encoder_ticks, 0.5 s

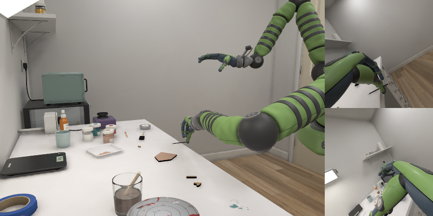R joints -7 14 -2 142 -19 -58 52, 586 -85 378, 52 80 -30, 84 -41 36, 118, tips 15 -28 141, 23 110 144, 6 110 144. L joints 58 90 66 113 28 -22 -136, 656 66 29, 37 -37 -85, -60 60 -53, 18, tips 15 -25 147, 23 -57 144, 6 -58 143. Torso joints 464. Camera 258 1266 400, 40 -90 -17, -92 -40 -1
1968,2206,2024,3665,1833,1385,2635,118,15,-28,141,23,110,144,6,110,144,2705,3073,2794,3339,2367,1799,505,18,15,-25,147,23,-57,144,6,-58,143,464

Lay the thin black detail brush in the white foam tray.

1968,2206,2024,3666,1833,1384,2635,118,15,-28,141,23,110,144,6,110,144,2682,3094,2774,3289,2352,1836,499,18,15,-25,147,23,-57,144,6,-58,143,464
